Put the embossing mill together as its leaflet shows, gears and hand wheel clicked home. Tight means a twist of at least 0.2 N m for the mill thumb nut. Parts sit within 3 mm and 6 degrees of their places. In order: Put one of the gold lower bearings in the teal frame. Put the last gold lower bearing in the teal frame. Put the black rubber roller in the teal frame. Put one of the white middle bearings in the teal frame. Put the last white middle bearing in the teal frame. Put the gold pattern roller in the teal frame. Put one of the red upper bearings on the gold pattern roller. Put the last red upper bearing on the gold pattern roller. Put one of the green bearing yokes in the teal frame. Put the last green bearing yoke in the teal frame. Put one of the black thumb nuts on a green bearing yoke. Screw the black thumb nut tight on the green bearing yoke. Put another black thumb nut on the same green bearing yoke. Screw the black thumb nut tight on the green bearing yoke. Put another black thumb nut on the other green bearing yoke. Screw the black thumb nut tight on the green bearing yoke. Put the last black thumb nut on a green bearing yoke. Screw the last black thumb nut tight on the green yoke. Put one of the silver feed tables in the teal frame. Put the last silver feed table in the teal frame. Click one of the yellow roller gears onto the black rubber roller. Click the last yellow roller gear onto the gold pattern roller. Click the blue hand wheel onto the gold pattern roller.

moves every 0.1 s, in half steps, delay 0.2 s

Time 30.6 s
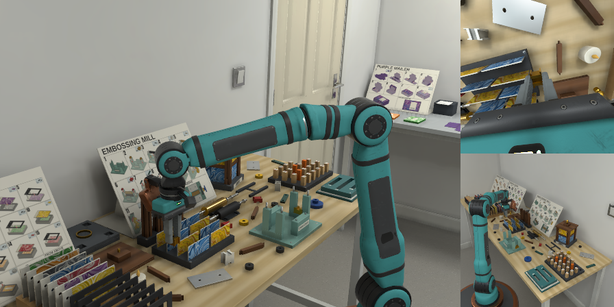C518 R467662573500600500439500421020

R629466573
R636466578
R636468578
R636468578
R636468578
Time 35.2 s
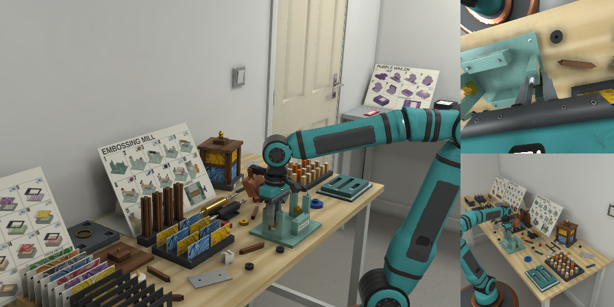C518 R538672614500600500440500420020

R502508501
hold
hold
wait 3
R503500499500500500510
hold
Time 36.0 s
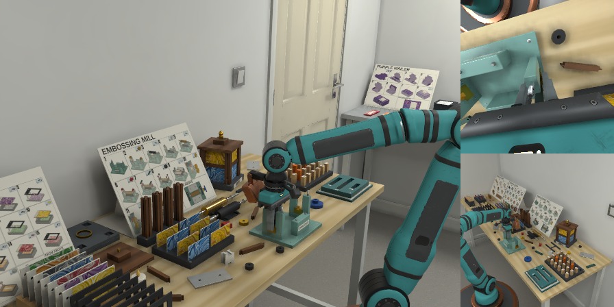C518 R538674614500600500440500420020

hold
hold
R503474499
R503432499
R499388504500496500500
R492360510499488502500
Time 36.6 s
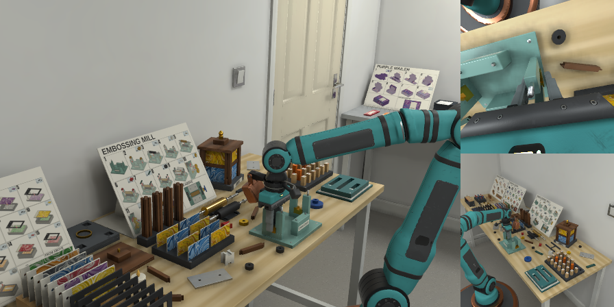C518 R538671614500600500440500420030

R477370528497470503500
R459402551496446505500
R443450571494426506511
R432494584495412509500
R428524589494408511500
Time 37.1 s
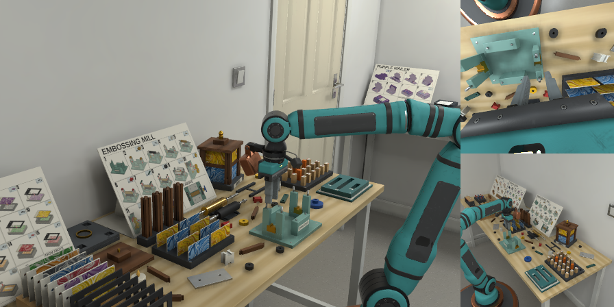C518 R534649619498600498456497410030

R428538591495408513500
R430542590497408516500
R430542590498408518500
R430542590498408518500
R428544589500408519500
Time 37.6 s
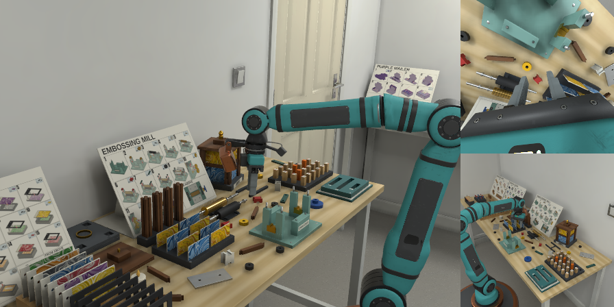C518 R517655639493599490527492404041

R434550585500414519500
R445556572500426517500
R460552554502446513500
R477540530501468509500
R491524514
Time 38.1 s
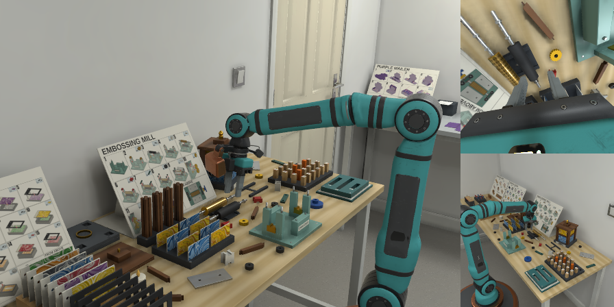C518 R504666655488598484576498435041

R499510504
R500504500
hold
hold
hold
